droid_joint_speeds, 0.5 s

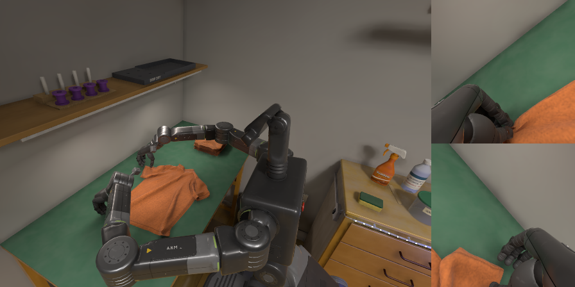R joints 96 24 -90 60 -107 54 -155, 715 -133 31, -1 -1 -100, 96 28 -1, 33, tips 15 23 125, 21 71 126, 5 71 125, -13 72 122, -28 74 109. L joints 93 36 -86 85 56 -68 58, 648 174 29, -2 0 -100, -100 -4 2, 0, tips 15 -40 125, 22 -51 126, 2 -48 126, -13 -47 122, -28 -49 109. Torso joints 186. Base. Camera 39 596 776, 31 -79 -52, -91 -41 8

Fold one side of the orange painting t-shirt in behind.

[-0.05, 0.00, 0.02, -0.06, 0.07, -0.04, -0.17, 0.65, 0.000, 0.000, 0.000, 0.000, 0.000, 0.000, 0.000, 0.000, 0.000, 0.000, 0.000, 0.000, 0.000, 0.000, 0.000, 0.00, 0.00, 0.00, 0.00, 0.00, 0.00, 0.00, 1.00, 0.000, 0.000, 0.000, 0.000, 0.000, 0.000, 0.000, 0.000, 0.000, 0.000, 0.000, 0.000, 0.000, 0.000, 0.000, 0.000, 0.000, 0.000, 0.000]
